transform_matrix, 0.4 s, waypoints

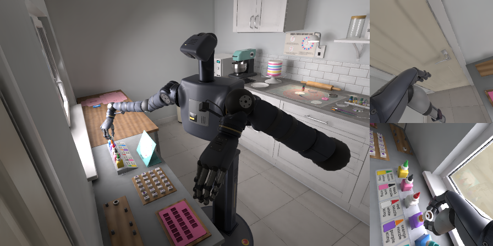R 234 -753 146, 1 0 -100, 93 36 1, 22, tips 15 26 125, 24 64 125, 6 62 126, -10 43 56, -22 42 51. L 465 324 474, 0 0 -100, -100 0 0, 96, tips 15 12 123, 21 -106 124, 4 -106 125, -13 -107 122, -28 -104 102. Base. Camera 809 578 860, -64 -63 -44, -67 74 -7
right matrix: -0.357 0.934 0.006 0.234 0.934 0.357 -0.001 -0.753 -0.003 0.005 -1.000 0.146; gripper: 0.022; thumb: 0.015 0.026 0.125; index: 0.024 0.064 0.125; middle: 0.006 0.062 0.126; ring: -0.010 0.043 0.056; little: -0.022 0.042 0.051
left matrix: 0.000 -1.000 0.000 0.465 -1.000 0.000 0.000 0.324 0.000 0.000 -1.000 0.474; gripper: 0.096; thumb: 0.015 0.012 0.123; index: 0.021 -0.106 0.124; middle: 0.004 -0.106 0.125; ring: -0.013 -0.107 0.122; little: -0.028 -0.104 0.102
base: 0.000 0.000 0.000

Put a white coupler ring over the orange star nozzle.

right matrix: -0.356 0.934 0.006 0.235 0.934 0.356 -0.001 -0.754 -0.004 0.005 -1.000 0.120; gripper: 0.008; thumb: 0.015 0.042 0.121; index: 0.023 0.058 0.124; middle: 0.006 0.053 0.122; little: -0.021 0.042 0.051
left matrix: 0.000 -1.000 0.000 0.466 -1.000 0.000 0.000 0.324 0.000 0.000 -1.000 0.474
